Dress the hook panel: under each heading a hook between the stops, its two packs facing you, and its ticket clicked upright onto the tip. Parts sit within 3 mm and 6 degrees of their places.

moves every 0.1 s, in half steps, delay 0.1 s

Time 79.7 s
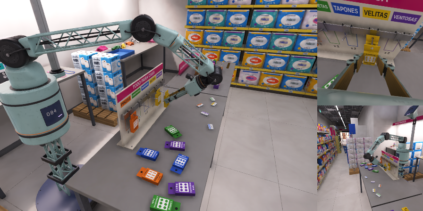C530 R516643522426559532540500592054e480527490

R501502498502502501500
hold
R500500500
R498500503502500504500
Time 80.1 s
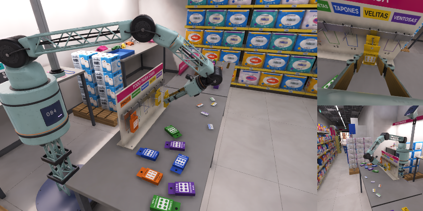C530 R516643522426559533541500591054e481528490

R492498504503500507500
R485500507503500507500
R477500511
R472500512500500503500
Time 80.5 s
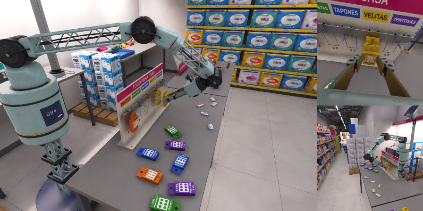C530 R514643523424556534541500591054e481530490

R472500512
R479500509
R488502506
hold
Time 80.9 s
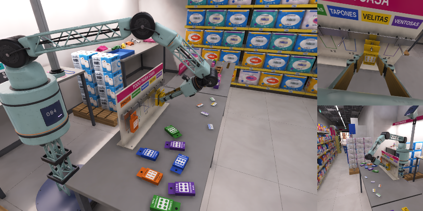C530 R509643525424555534541500591054e480525491

hold
R500500500
hold
R500500500500500500520
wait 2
